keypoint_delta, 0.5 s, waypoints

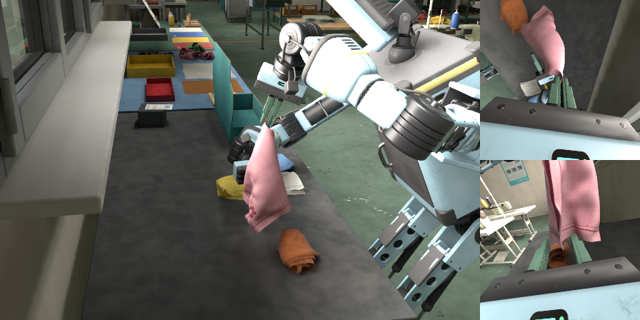R 83 565 1125, 33 11 -94, -94 -1 -33, 42. L 69 366 1099, -30 93 21, -93 -34 14, 3. Base. Camera 710, 1 40 92, 100 -2 0

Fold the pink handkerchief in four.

R502501492 L500500500504501499496498500 B500500500
